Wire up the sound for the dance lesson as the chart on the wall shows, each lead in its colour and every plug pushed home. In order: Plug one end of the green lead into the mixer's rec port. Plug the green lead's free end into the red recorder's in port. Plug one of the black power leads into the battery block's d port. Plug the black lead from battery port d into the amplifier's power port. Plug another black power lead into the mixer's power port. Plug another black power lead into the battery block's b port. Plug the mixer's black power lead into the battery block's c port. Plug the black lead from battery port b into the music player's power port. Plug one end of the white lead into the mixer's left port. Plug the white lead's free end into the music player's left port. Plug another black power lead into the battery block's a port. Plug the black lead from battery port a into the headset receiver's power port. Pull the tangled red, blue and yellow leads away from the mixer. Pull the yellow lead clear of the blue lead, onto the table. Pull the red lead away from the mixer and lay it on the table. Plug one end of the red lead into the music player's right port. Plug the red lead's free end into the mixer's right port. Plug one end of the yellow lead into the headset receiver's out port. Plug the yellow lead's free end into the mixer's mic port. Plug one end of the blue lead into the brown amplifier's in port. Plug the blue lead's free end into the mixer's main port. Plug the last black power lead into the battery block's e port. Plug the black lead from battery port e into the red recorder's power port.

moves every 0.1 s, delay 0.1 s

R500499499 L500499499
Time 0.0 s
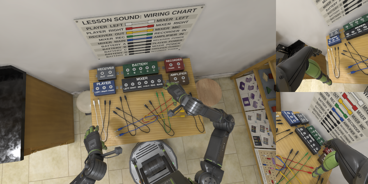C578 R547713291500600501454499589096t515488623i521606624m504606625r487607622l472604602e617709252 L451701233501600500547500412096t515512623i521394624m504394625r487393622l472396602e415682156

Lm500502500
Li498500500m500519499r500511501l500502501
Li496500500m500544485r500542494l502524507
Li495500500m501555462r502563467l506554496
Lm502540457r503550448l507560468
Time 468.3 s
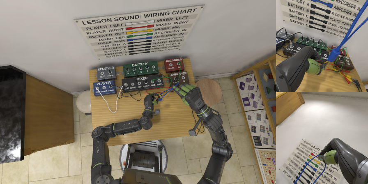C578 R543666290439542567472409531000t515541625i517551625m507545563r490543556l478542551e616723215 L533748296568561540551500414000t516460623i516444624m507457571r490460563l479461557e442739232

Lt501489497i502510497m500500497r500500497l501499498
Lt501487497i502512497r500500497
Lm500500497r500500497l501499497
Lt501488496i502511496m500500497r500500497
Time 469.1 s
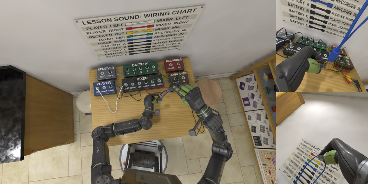C578 R543666290439542567472409531000t515541625i517551625m507545563r490543556l478542551e616723215 L533748296568561540551500414000t516460624i517445625m507456567r490460560l479460554e442739232

R499498499t501517494i503486494 Lt501486495i502513495m500500497l500499498
R499493501t501518494i503485494 Lm500499498l500499498
R498487502 Lt501485495m500499498r500499499
R498481503 Ll500499499
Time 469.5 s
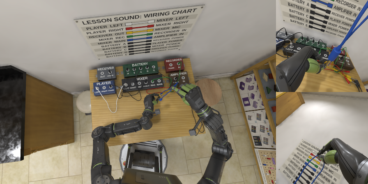C578 R543664291439542567472409531000t517541626i527549625m507545563r490543556l478542551e616722216 L533748296568561540551500414000t516460624i517445625m507456564r490459557l478459552e442739232

R498478503t500519493i492488495 Li502514495r499499499
R499476501 Lr499499499
R499476500i494487494 Lr500499499
R499476499i499485493 Lt501485494i502515494
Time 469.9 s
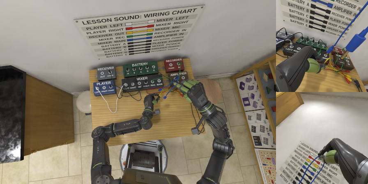C578 R542655292439542567472409531000t512543625i519551626m507545563r490543556l478542551e615716221 L533748296568561540551500414000t516460625i516445626m507455563r490458556l478458551e442739232

R499477499 Lt501484494
R499482499
R499488499i503484494 L498500499
R499493499 L493504495499501501500
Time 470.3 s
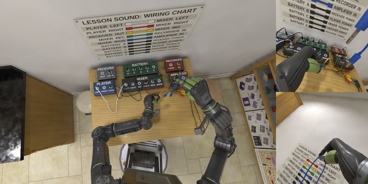C578 R542647292439542567472409532000t509542624i517551625m507545563r490543556l478542551e614709225 L533748296568561540551500414000t515460625i516445626m507455563r490457556l478458551e442739232

L486508491499502502500
R499499498 L480513488499503503500
L477516486499503503500
L474515486499503502500e471496487
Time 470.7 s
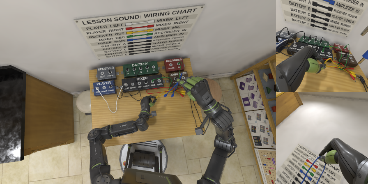C578 R542646292439542567472409531000t509541625i517550625m507545563r490543556l478542551e614708225 L526753292567564537548500412000t515460625i516445626m507455563r490457556l478458551e436739230

L473514486499503502500e470493488
L473512486499503503500e471492487
L473512486498503503500e471491486
L471510487498503503500e471489486
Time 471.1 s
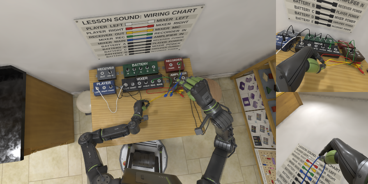C578 R542646292439542567472409531000t509541625i517550625m507545563r490543556l478542551e614708225 L514759286566568533544501410000t515460625i516445626m507455563r490457556l478458551e423737224

L471508487499503502500e471487486
L471507487499503502500e471484485
L470506487499503503500e472482485
L470506487499503503500e473480485
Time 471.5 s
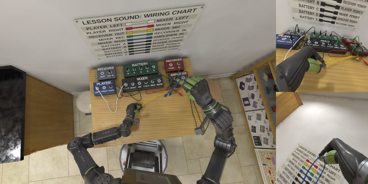C578 R542646292439542567472409531000t509541625i517550625m507545563r490543556l478542551e614708225 L502763281565570529540500408000t515460625i516445626m507455563r490457556l478458551e411732217

L472505488499503502500
L478504490498503502500
L485502493499503503500
L492500496
